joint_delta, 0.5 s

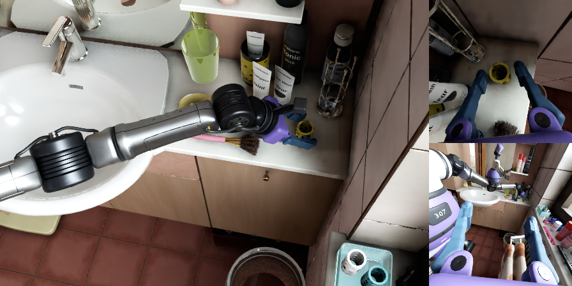R joints 51 27 -25 88 -54 85 -48, 483 -96 320, -29 95 -8, 95 28 -12, 100. L joints 42 50 1 40 -144 49 -3, 583 795 57, 59 40 -70, 56 -83 0, 53. Torso joints 221. Camera 634 292 910, -22 42 -88, 93 36 -7

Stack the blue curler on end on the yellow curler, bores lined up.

R501500500500500500501500 L211584672809524655672500
